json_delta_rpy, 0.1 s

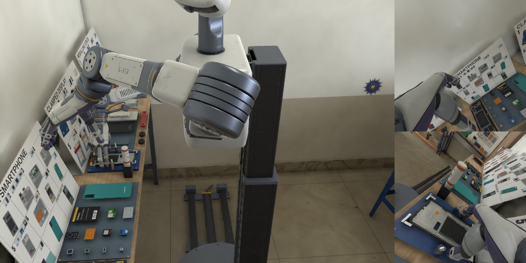R 449 -170 22, -2 1 -100, -3 100 1, 80, tips 16 0 125, 24 95 125, 6 95 125, -10 43 56, -22 42 51. L 390 260 399, 0 0 -100, -100 0 0, 96, tips 15 12 123, 21 -106 124, 4 -106 125, -13 -107 122, -28 -104 102. Base. Camera 104 1003 902, -1 -84 -55, -100 2 -2

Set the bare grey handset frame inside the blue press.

{"right": {"position": {"x": -0.3, "y": 0.0, "z": 12.6}, "rotation": {"roll": 0.0, "pitch": 0.1, "yaw": -0.5}, "grip": 0.93, "thumb": {"thumb_x": -1.0, "thumb_y": 0.9, "thumb_z": 0.0}, "middle": {"middle_x": 0.0, "middle_y": -1.1, "middle_z": 0.1}, "ring": {"ring_x": 0.0, "ring_y": 2.8, "ring_z": 2.3}, "little": {"little_x": -1.0, "little_y": 0.8, "little_z": 1.1}}}
